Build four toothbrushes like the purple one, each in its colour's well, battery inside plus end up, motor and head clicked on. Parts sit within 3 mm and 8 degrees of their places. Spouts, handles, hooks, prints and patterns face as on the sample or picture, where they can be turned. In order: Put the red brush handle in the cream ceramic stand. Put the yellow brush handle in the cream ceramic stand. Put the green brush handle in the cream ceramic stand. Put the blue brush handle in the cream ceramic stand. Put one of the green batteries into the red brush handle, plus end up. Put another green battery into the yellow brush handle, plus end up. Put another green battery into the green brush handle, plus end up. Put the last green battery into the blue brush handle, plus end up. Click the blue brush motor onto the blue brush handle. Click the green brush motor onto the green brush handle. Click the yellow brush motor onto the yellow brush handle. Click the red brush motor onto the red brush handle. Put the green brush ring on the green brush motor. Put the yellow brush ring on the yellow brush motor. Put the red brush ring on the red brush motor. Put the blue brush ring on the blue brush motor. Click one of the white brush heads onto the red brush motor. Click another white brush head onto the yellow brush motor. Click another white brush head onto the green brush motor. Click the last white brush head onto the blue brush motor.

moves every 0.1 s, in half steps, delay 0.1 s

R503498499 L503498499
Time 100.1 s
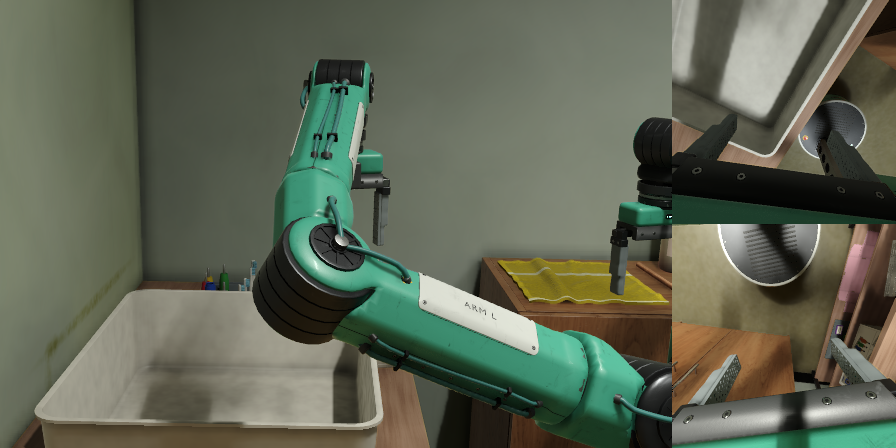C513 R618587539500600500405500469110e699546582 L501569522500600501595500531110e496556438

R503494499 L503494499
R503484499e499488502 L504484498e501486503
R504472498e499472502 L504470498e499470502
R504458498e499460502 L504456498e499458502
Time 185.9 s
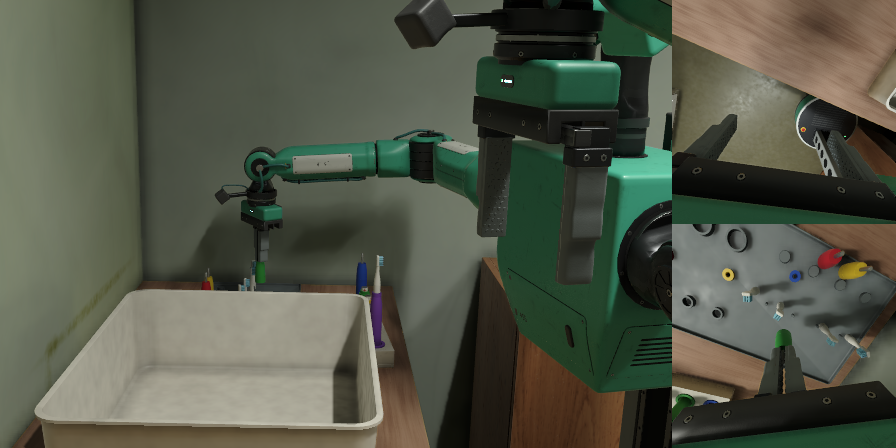C513 R460621685500600501444499583004e553561683 L533533385500600500476500597110e616521373

R590474440e578514510
R593474444
R597476449
R596478453
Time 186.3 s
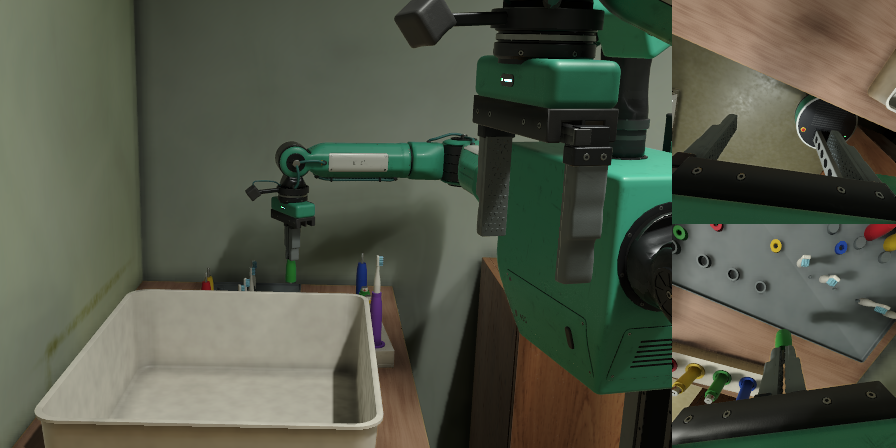C513 R479616672499600501444499583004e571563686 L533533385500600500477500597110e615521373

R597476456
R598476459e579512494
R601476461e583518490
R596478462
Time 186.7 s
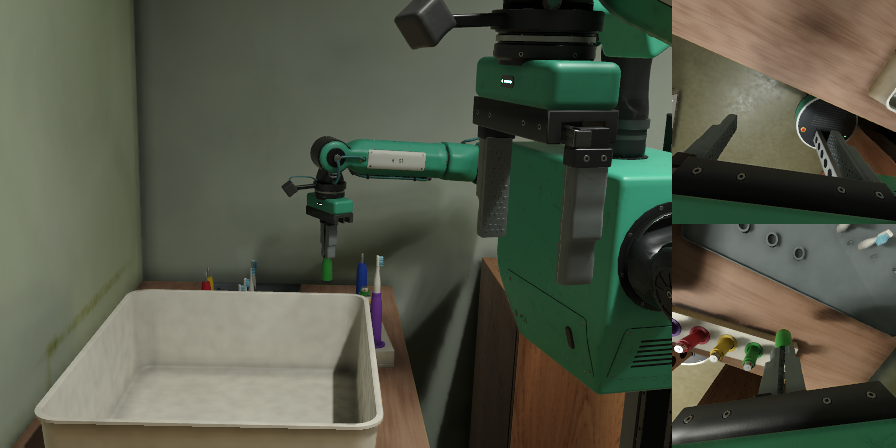C513 R496612663499600501444499583004e588565685 L533533385500600500476500597110e615521373

R580482469
R558486477
R531492488
R511496497
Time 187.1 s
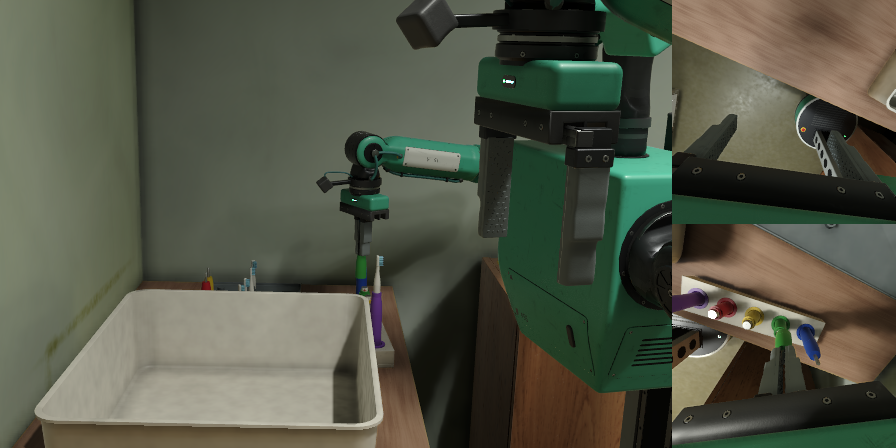C513 R515608655500600500444499583004e603567682 L533533385499600500476500597110e615521373

hold
hold
hold
hold
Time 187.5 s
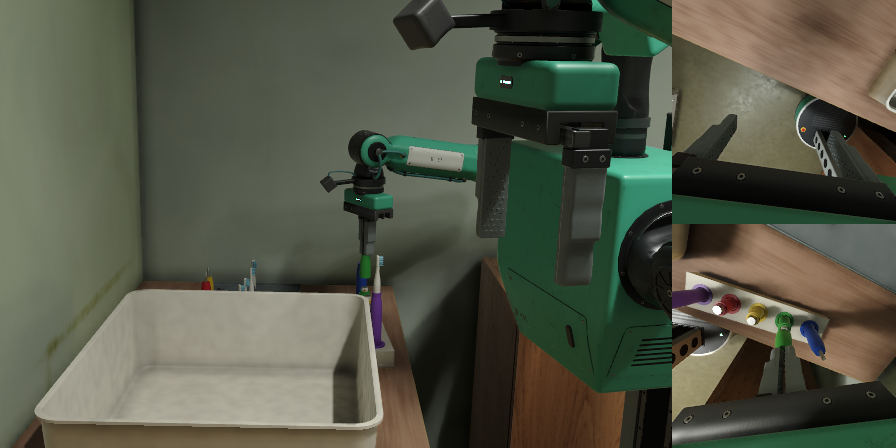C513 R516608655500600500444500583004e604566682 L533533385500600500476500597110e615521373

R503514502
R502528504e505504499
R502532504e505506499
R502526501
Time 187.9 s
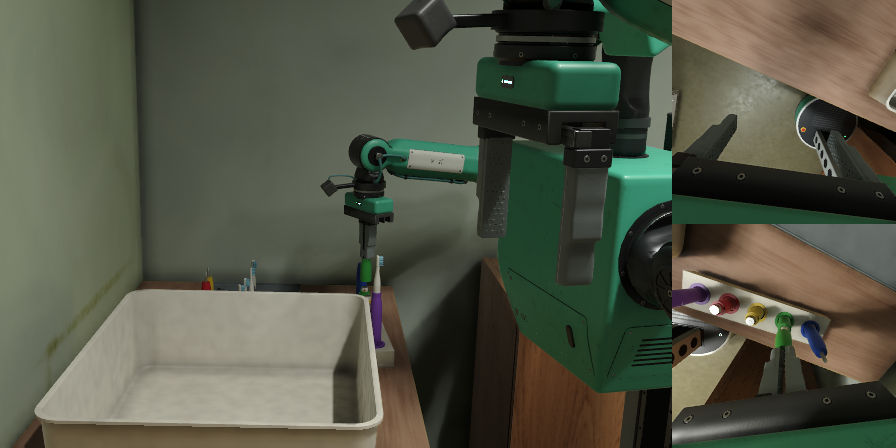C513 R516611655500600500444500583004e604567682 L533533385500600500476500597110e615521373

R503526499
R503528499
R502530501
R502532501
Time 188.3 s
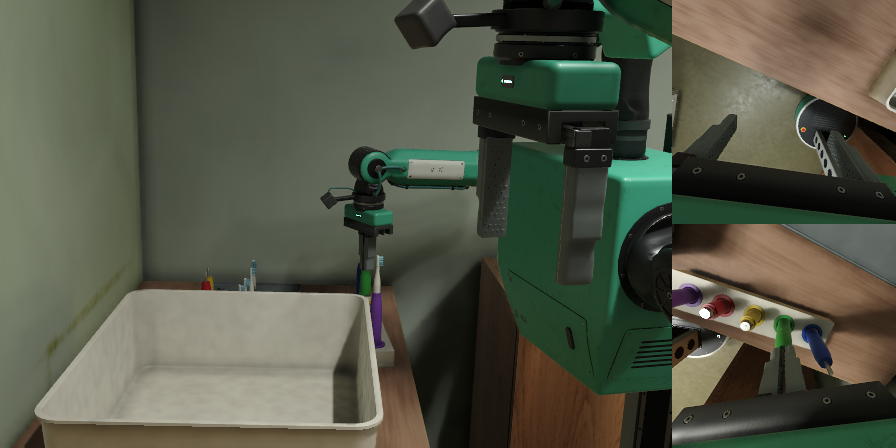C513 R516616655500600500444500583004e605567682 L533533385500600500477500597110e615521373

R502544501e500504500
R502552504498500499500e505508499
R501554505
R501552505
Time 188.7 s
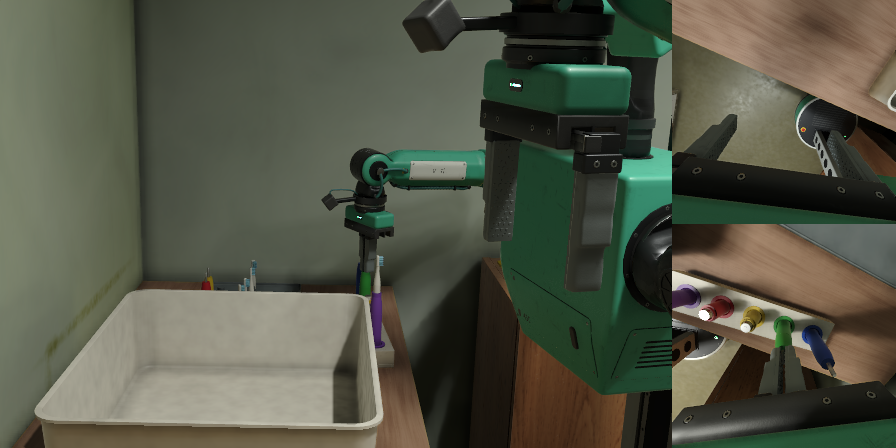C513 R517617654499600502444498583004e605567682 L534534384499600500476499597110e615521373

R500536504
R500518504
R501500503
R502486501
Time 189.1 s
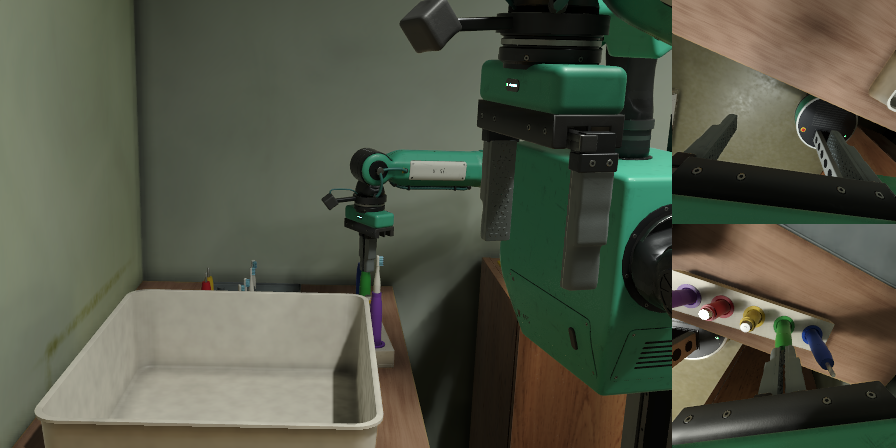C513 R516617655499600501444499583004e605567681 L534534385499600500476500597110e615521373

R503482499
hold
hold
hold
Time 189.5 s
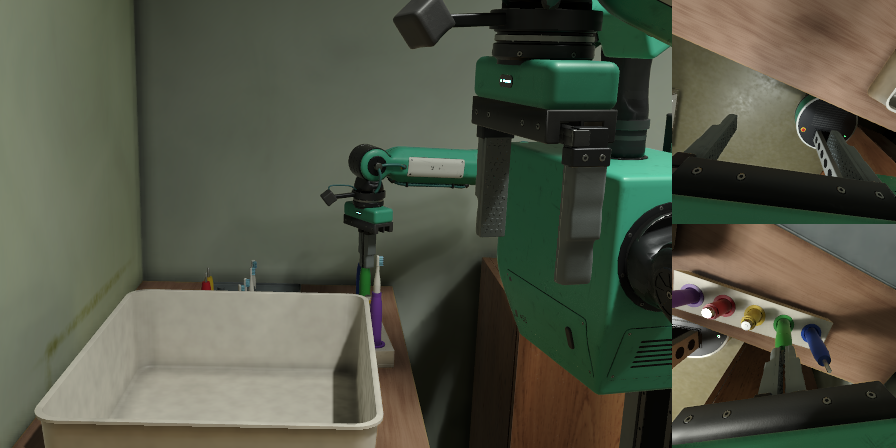C513 R516615655500600500444500583004e605566682 L533533385500600500476500597110e615521373

hold
hold
hold
R501500503e496508500
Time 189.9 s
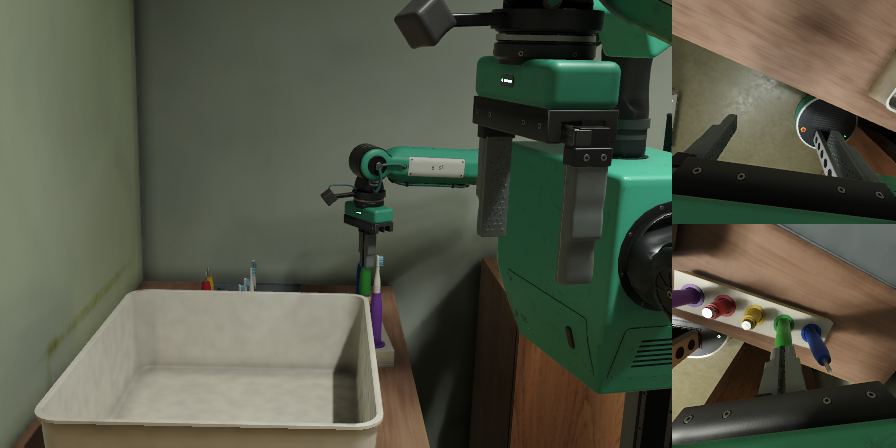C513 R516615655500600500444500583004e605566682 L533533385500600500476500597110e615521373

hold
hold
hold
R504508500
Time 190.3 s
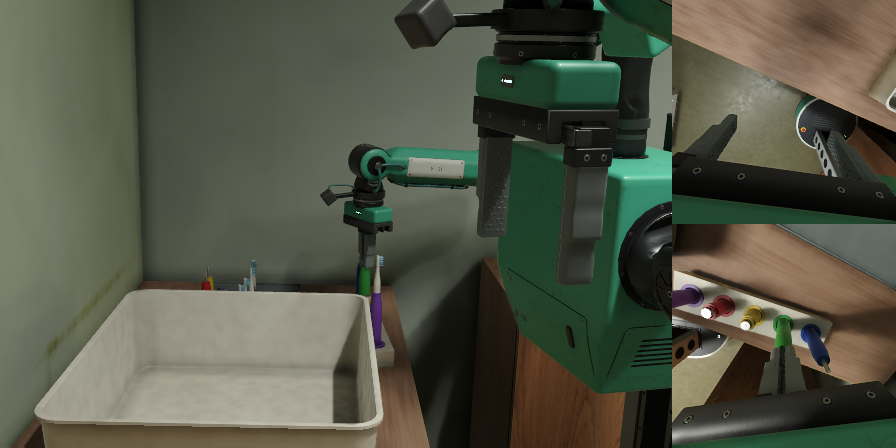C513 R516615655500600500444500583004e605567682 L533533385500600500476500597110e615521373

R504516500500500500512
R502512501
R502504501
hold
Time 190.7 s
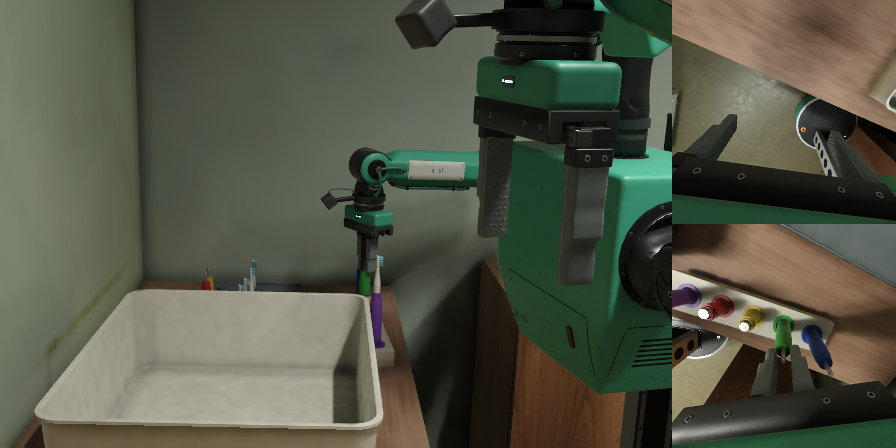C513 R516617655500600500444500583016e605567681 L533533385500600500476500597110e615521373

R502498501
R502476501
R496452502
R477442511e467500508
R452450525e443498512
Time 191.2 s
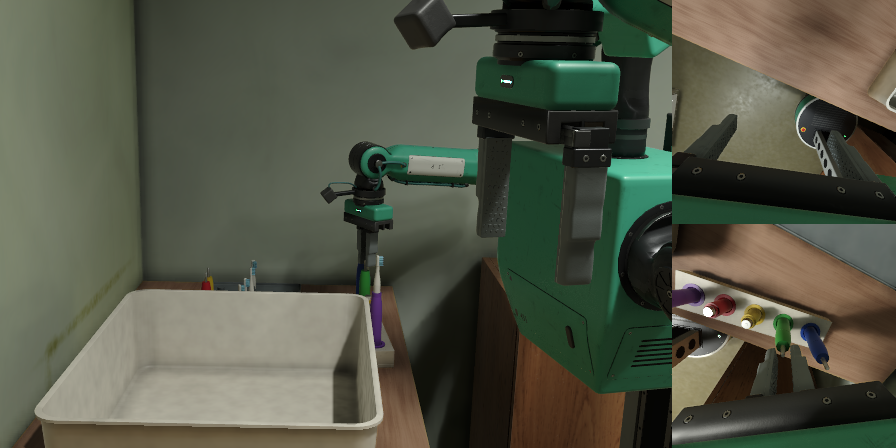C513 R516614655500600500444500583016e604566682 L533533385500600500476500597110e615521373

R426480537e430494516
R413510543e422488513
R408524547e421490510
R408524547e423488507
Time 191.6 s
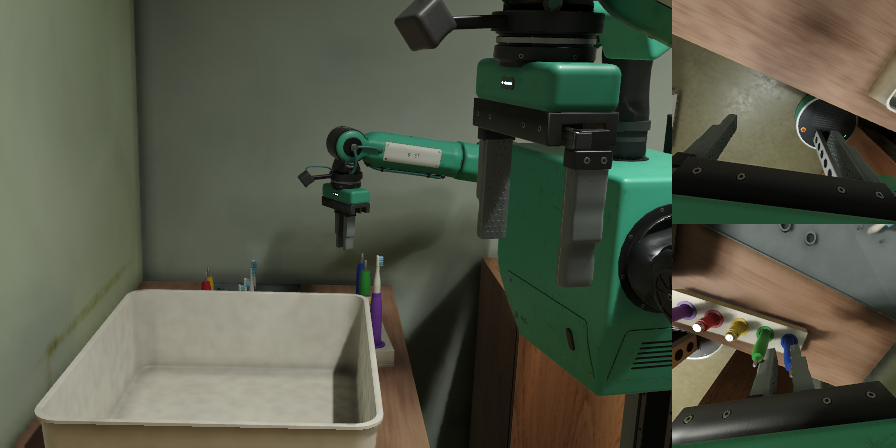C513 R502607662500600500444501583016e591566685 L533534385500600500476500597110e615521373

R408526547e416492503
R407526544
R408526547
R408526547502500501503
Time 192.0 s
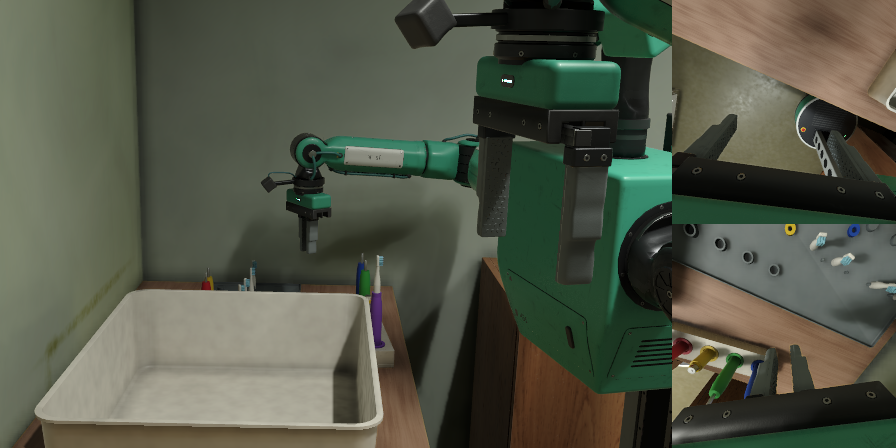C513 R483613672501600499444501583016e574563686 L533533385499600500476500597110e615521373

R408526547
R408526547
R408524547
R406526546
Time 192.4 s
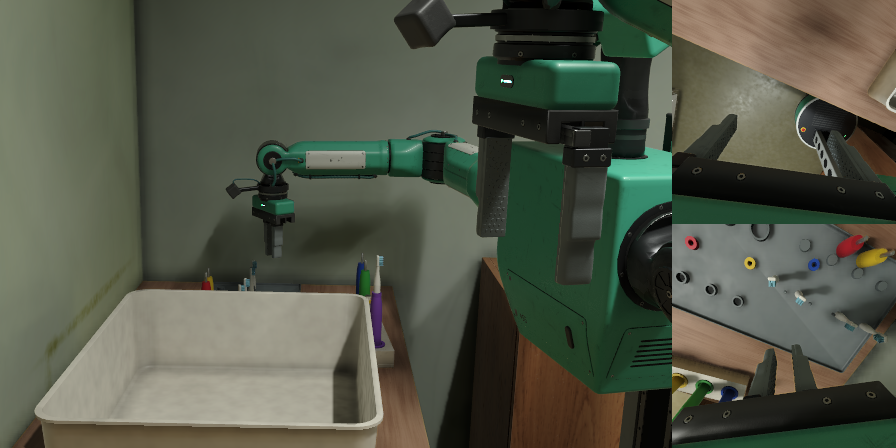C513 R463618682501600499444501583019e555561683 L533533385499600500476500597110e616521373

R406526546
R408526547
R411524546
R415522544
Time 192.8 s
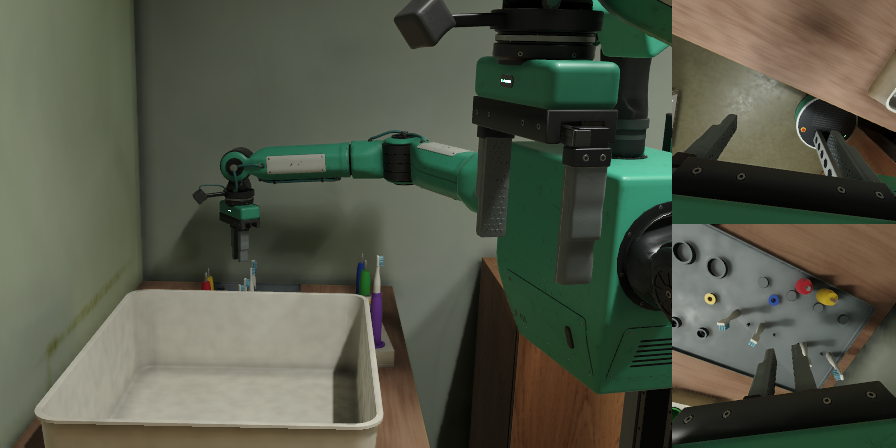C513 R443624692501600499444501583019e534561676 L533533385499600500476500597110e616521373

R427518535
R446514528
R472506516
R491500506
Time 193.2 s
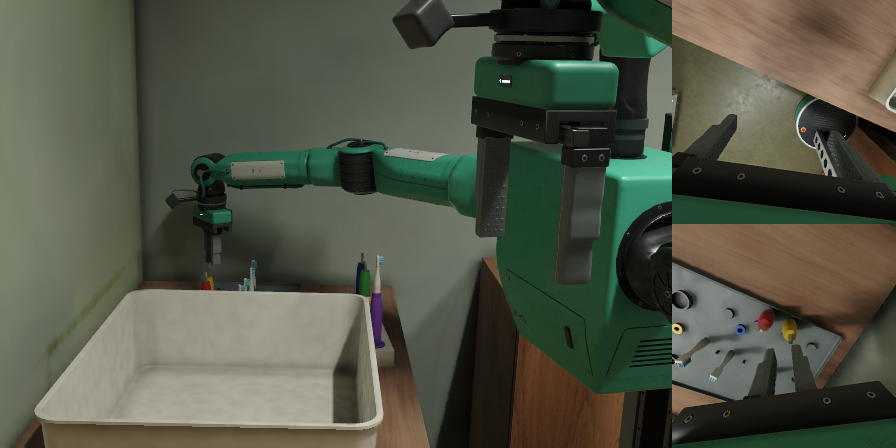C513 R428628700501600499444501583019e512564662 L533533385500600500476500597110e616521373

hold
hold
hold
hold
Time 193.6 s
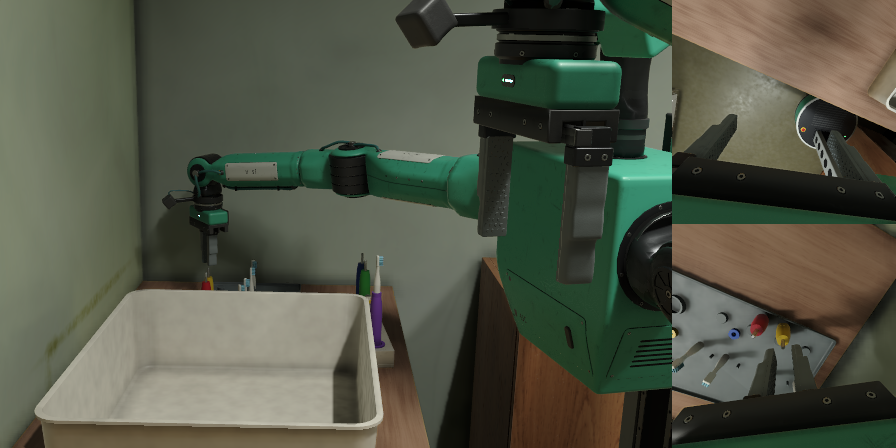C513 R427628701500600500444500583019e510565660 L533533385499600500476500597110e616521373

hold
R504496498
hold
hold
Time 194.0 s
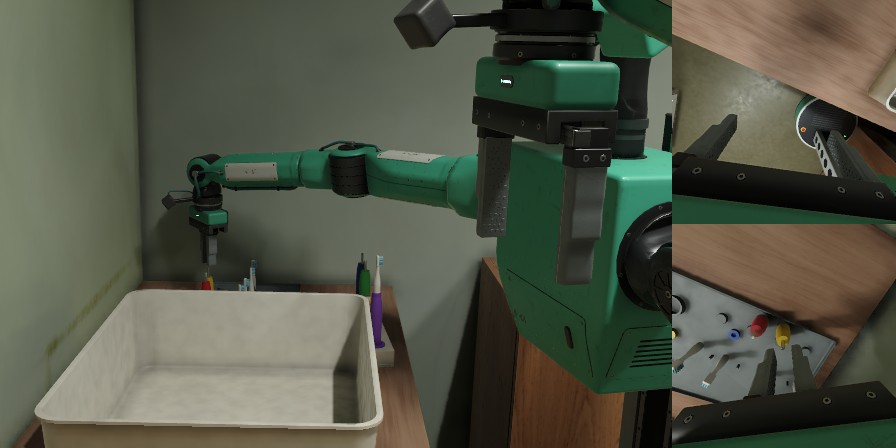C513 R427628701500600500444500583019e510565660 L533533385500600500476500597110e616521373

hold
R502516497
R502532497
R501536498
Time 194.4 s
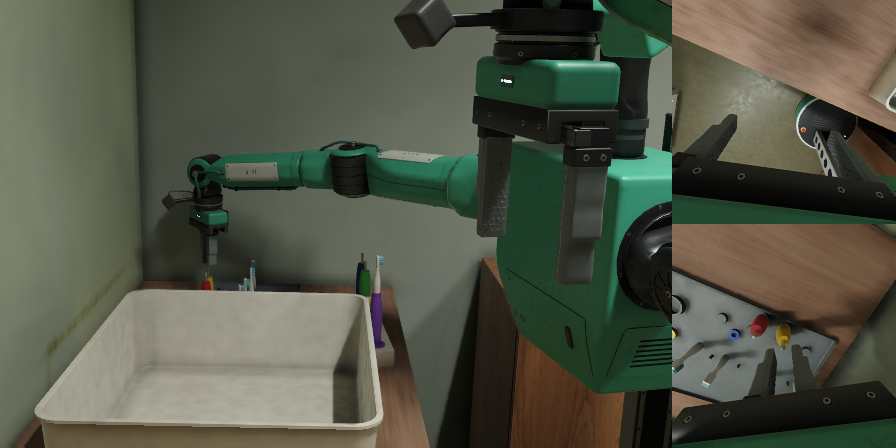C513 R427629701500600500444500583019e510565660 L533533385500600500476500597110e616521373

R501530498
R504516498
hold
hold
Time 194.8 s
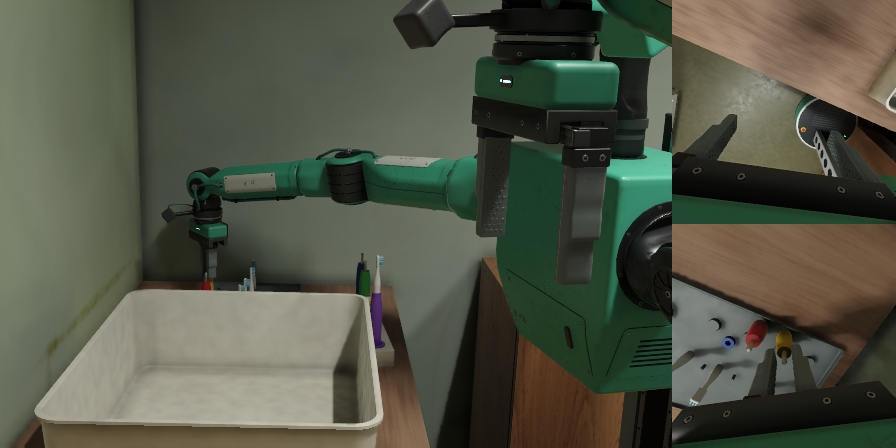C513 R426636701500600500444500583019e509568659 L533533385500600500476500597110e616521373

R503498499
R503498499500500500481
hold
hold
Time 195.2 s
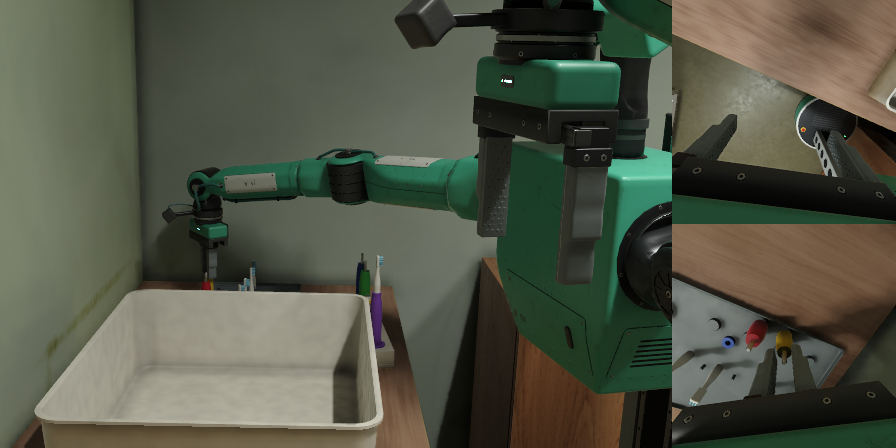C513 R426636701500600500444500583009e509568659 L533533385500600500476500597110e616521373

hold
R503490499
R503478499
R503458499
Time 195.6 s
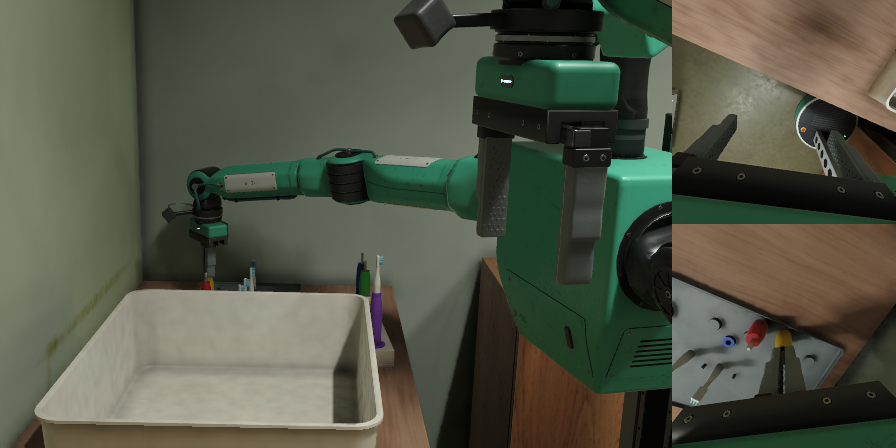C513 R426635701500600500444500583004e509568659 L533533385500600500476500597110e616521373

R503436499
R507416497e515458514
R516402493
R538410488
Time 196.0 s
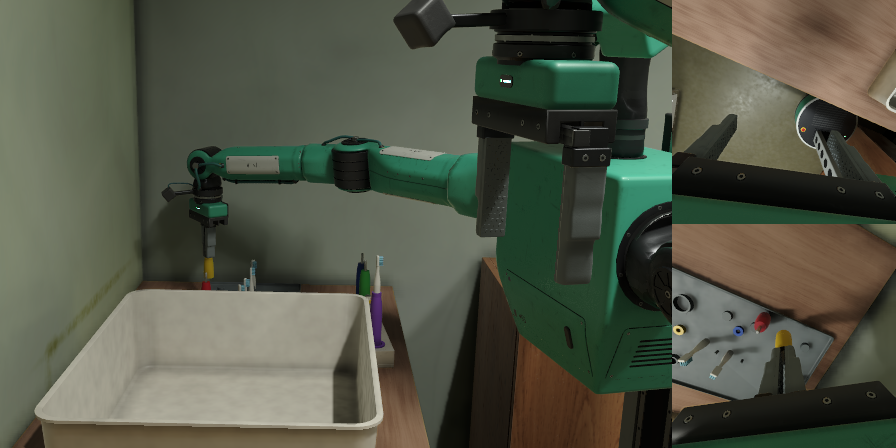C513 R427621700500600500444500583004e511562661 L533533385500600500476500597110e616521373

R566438480
R591466474
R601484468
R603492462
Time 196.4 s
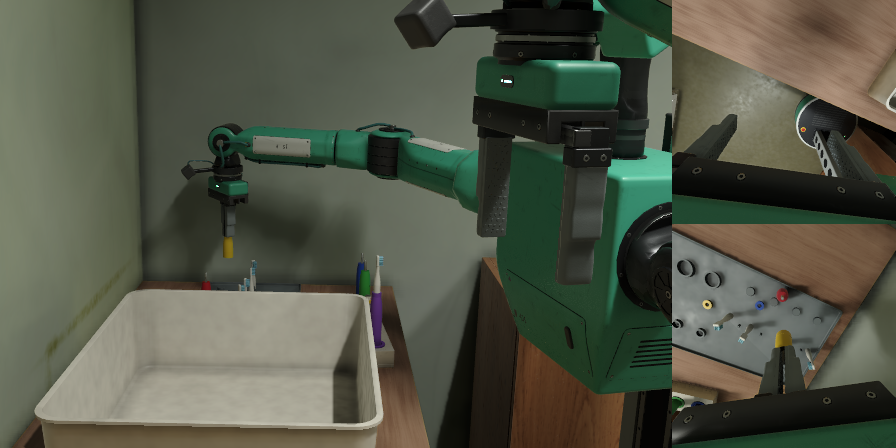C513 R441610696500600501444499583004e529557674 L533533385500600500477500597110e616521373

R603496455
R601496449
R597496444
R594496438
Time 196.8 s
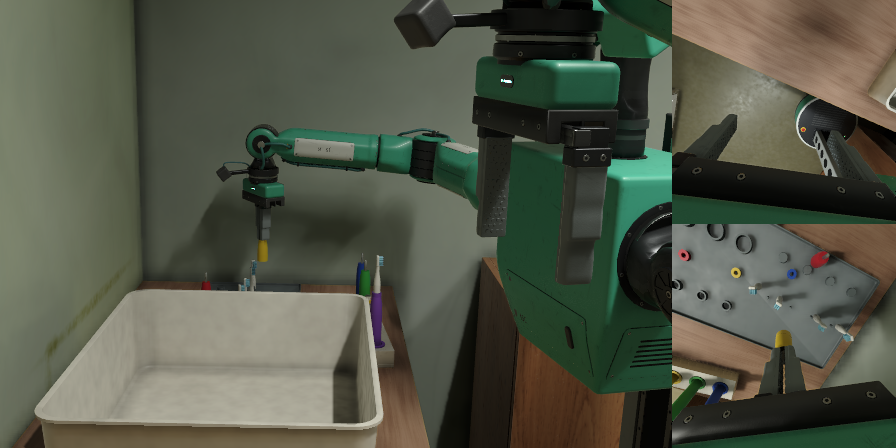C513 R462609686500600501444499583004e552561683 L533533385500600500476500597110e616521373

R590496433e575520511
R588496432
R587496431
R588496432
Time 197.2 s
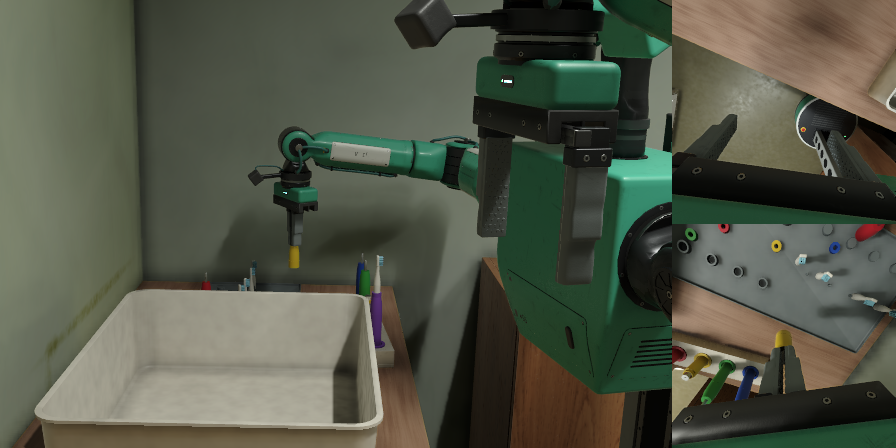C513 R480609672500600501444499583004e569565685 L533533385500600500476500597110e615521373

R588496429e561516500
R588496429e562520498
R587496431e559518496
R586496433
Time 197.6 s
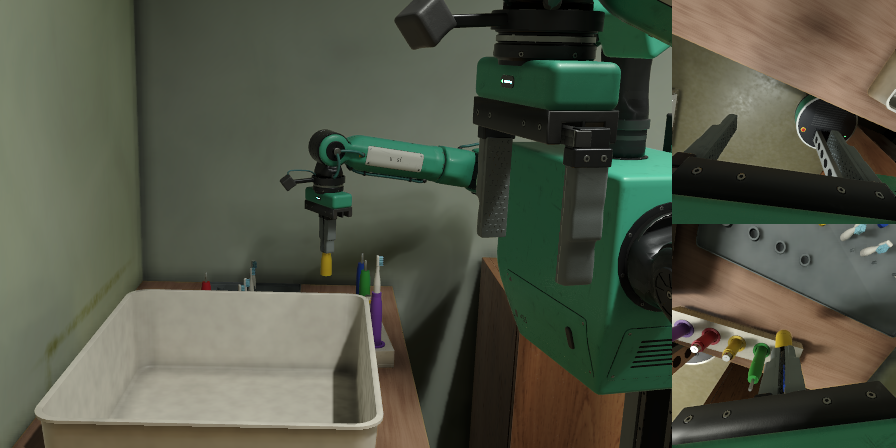C513 R498608657500600501444499583004e583568685 L533533385500600500476500597110e615521373

R587496431500500500500
R580496439e551486494
R563496450e543482496
R541498467e521492496
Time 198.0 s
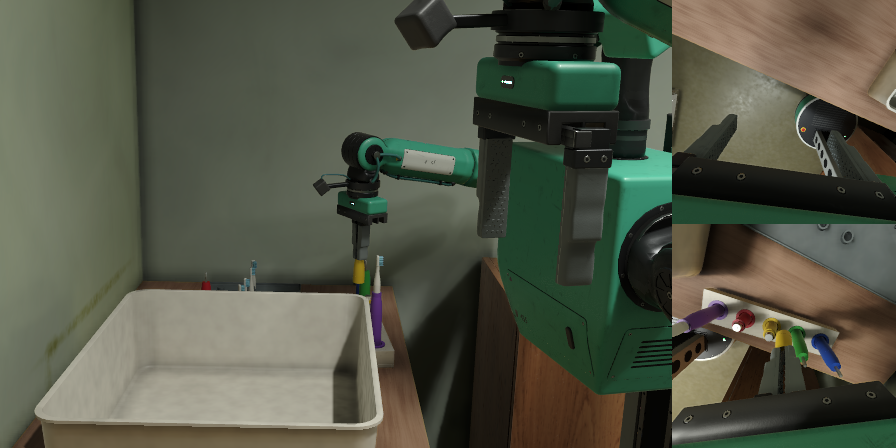C513 R514608644499600501444498583004e595569684 L533534385500600500476500597110e615521373

R518498485
hold
R502498501
hold
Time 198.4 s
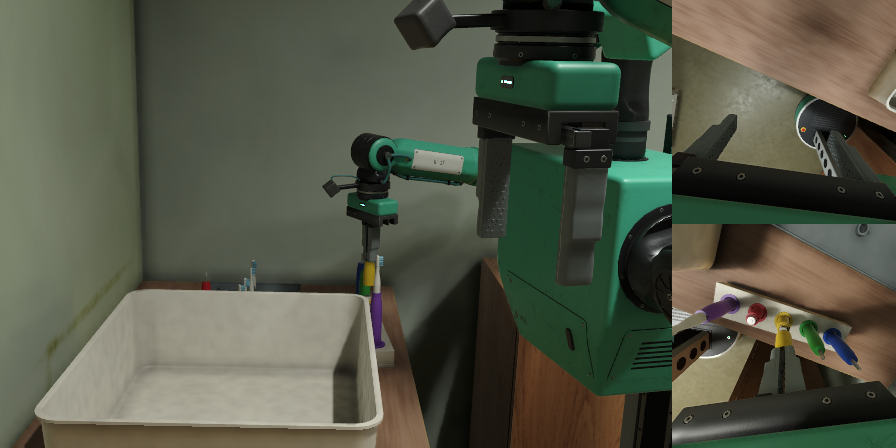C513 R517608641500600501444499583004e598568683 L533533385500600500476500597110e615521373

R503506499
R500520500
R500530500
R500528500
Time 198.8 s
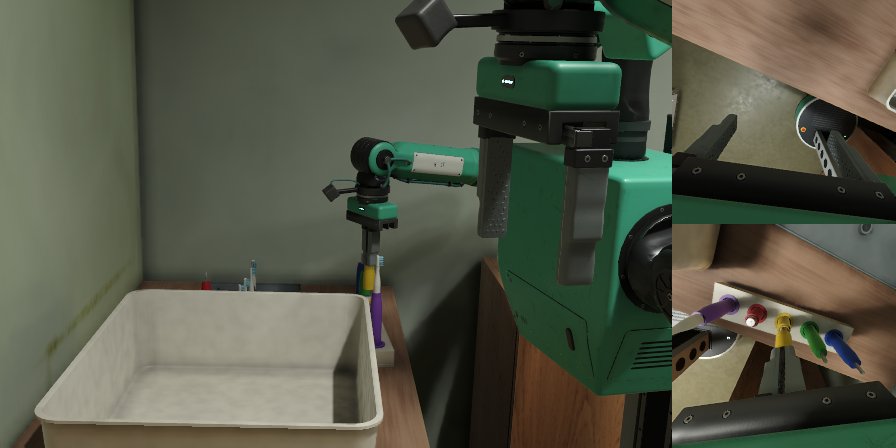C513 R517611641500600501444499583004e598568683 L533533385499600500477500597110e615521373

R502526501
R502528501
R502530501
R502528501e503504499
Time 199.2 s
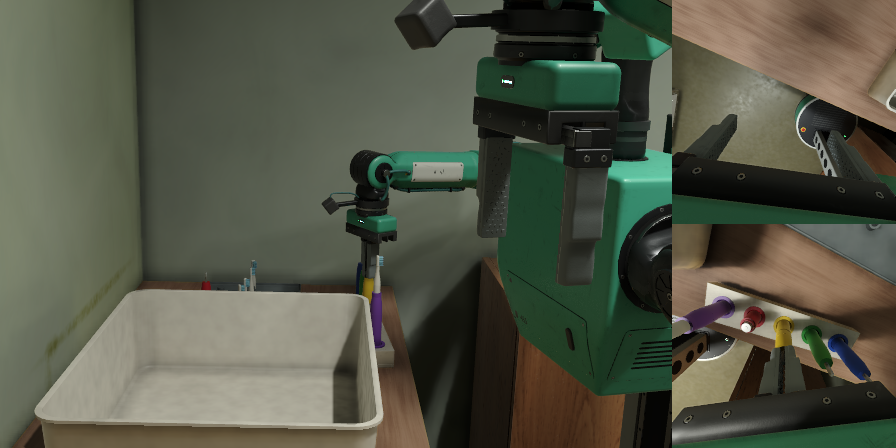C513 R517617641500600501444499583004e599567683 L533533385500600500476500597110e615521373

R502536501
R502548501498500499500
R502552504
hold
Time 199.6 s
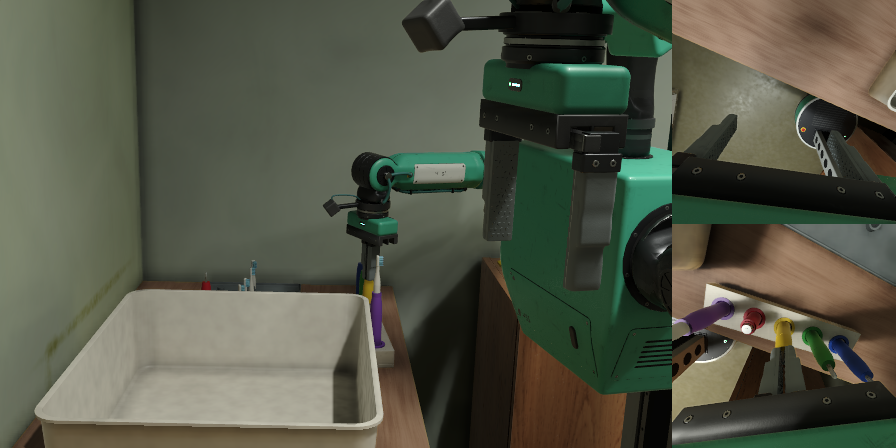C513 R517617640499600502444498583004e599567683 L534534384499600500476500597110e615521373

R496506507498500499500 L494496510
hold
hold
hold
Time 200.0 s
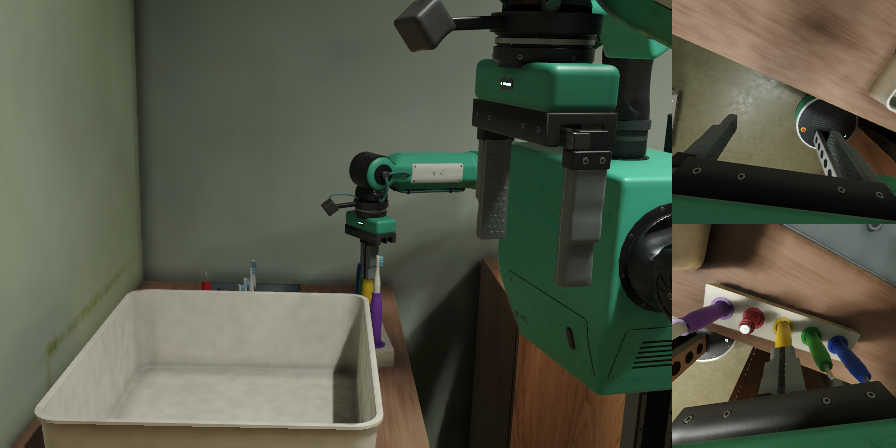C513 R517617641500600500444500583004e599567683 L533534386500600500477500597110e615521373

hold
R501506503
R501502503
hold
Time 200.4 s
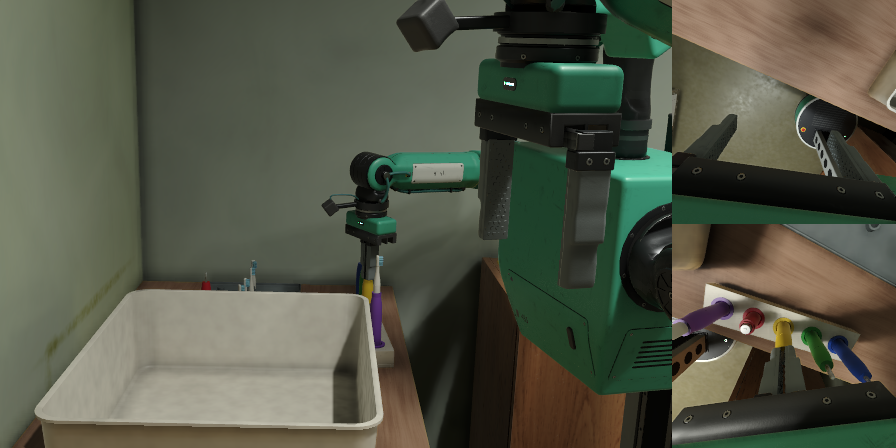C513 R517617641499600501444499583004e599566683 L533534385499600500476500597110e615521373

R501500503
R502498501
R502494501
R502486501
R503480502
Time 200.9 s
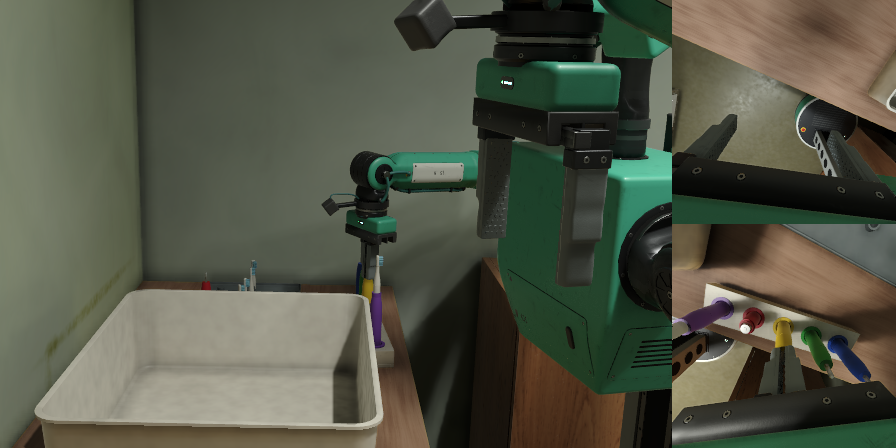C513 R517616641499600501444499583004e599566683 L533534385500600500476500597110e615521373

hold
R502494501
hold
hold
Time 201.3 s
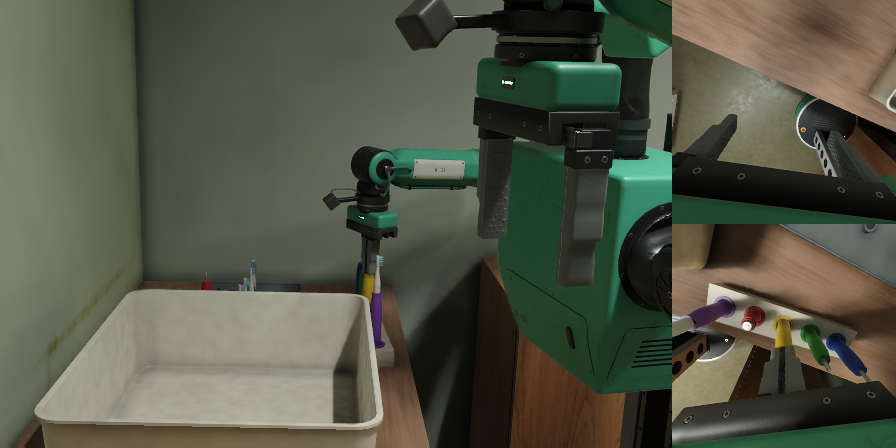C513 R517614641499600501444499583004e600566683 L533534385500600500476500597110e615521373

hold
hold
R501500503
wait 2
R502502504
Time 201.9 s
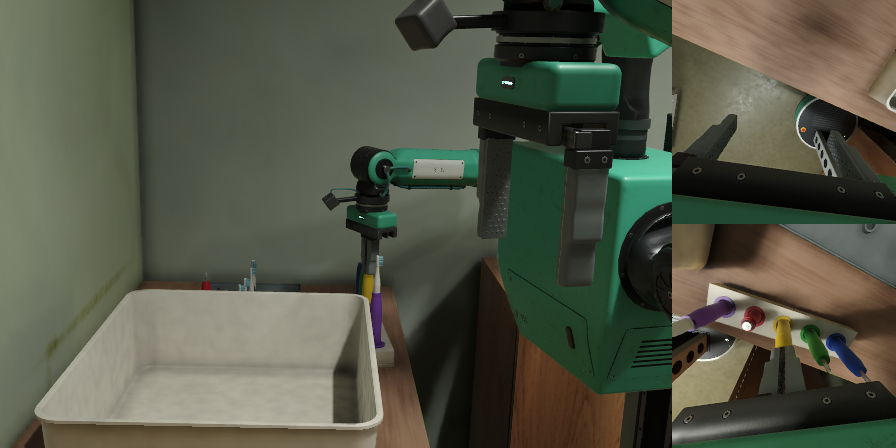C513 R517614641499600500444499583004e600566683 L533534385500600500476500597110e615521373

R502508504
R501516503502500501513
R501512503
hold
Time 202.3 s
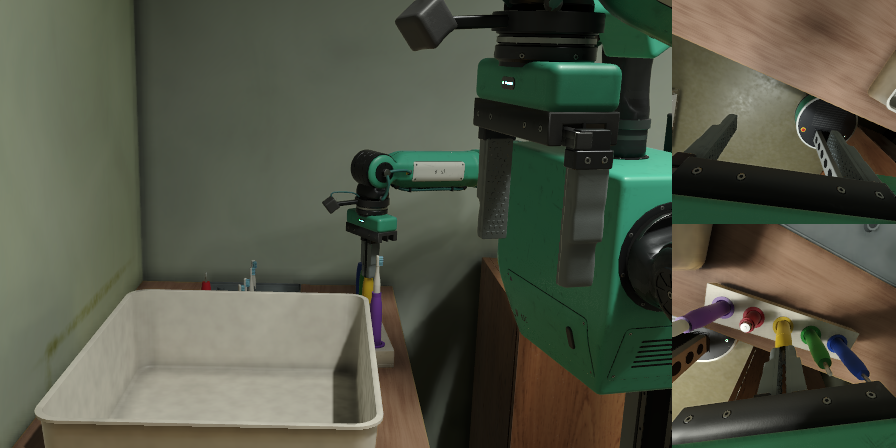C513 R517616641499600500444499583016e600566683 L533534385499600500476500597110e615521373

R503500499
R503494499
R503472499e496510500
R496448502
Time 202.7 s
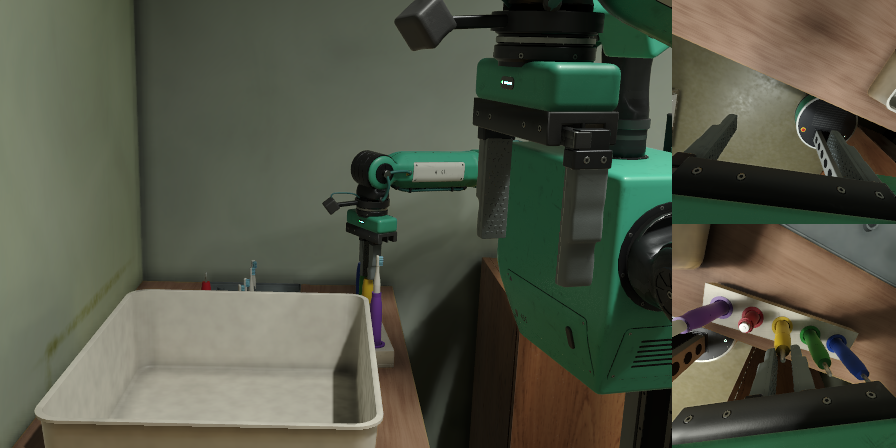C513 R517616641499600501444499583017e600566683 L533534385500600500477500597110e615521373

R473440514
R446450530
R422478544
R409504550e425492508
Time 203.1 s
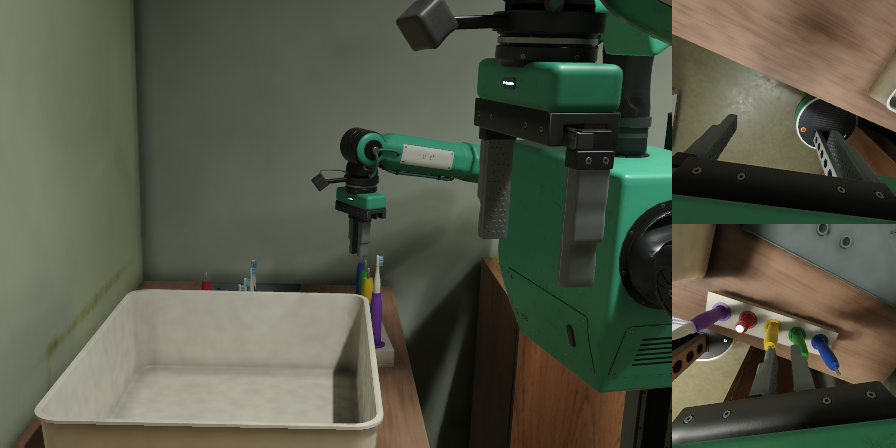C513 R509605645499600501444499583017e594566684 L533534385499600500476500597110e616521373

R405518552
R404520554
R404520554
R405520552
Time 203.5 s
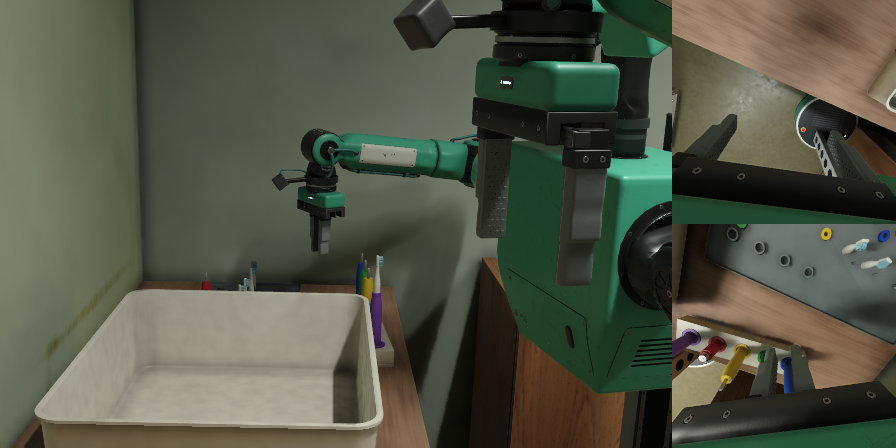C513 R489608657499600500444499583017e579564686 L533534385499600500477500597110e615521373

R405520552
R404520554
R403520556
R402518553
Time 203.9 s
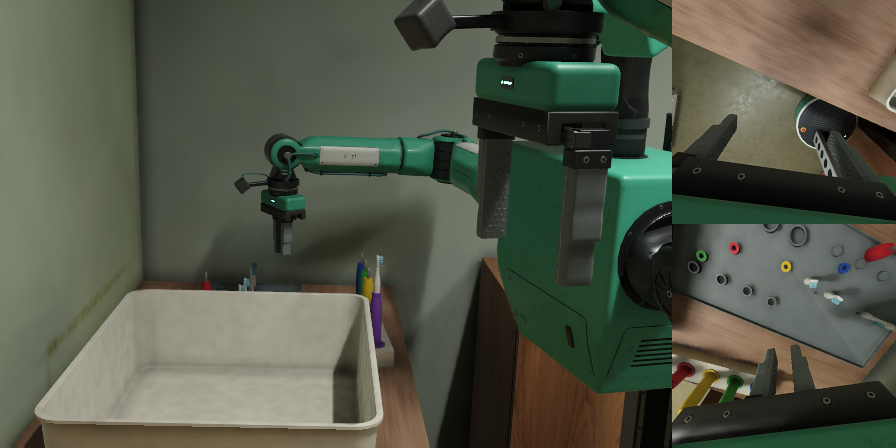C513 R471612666499600500444499583017e563561685 L533534385499600500476500597110e616521373

R404520554
R404520554502500501503
R404520554
R403520551e399492455 Le497496501
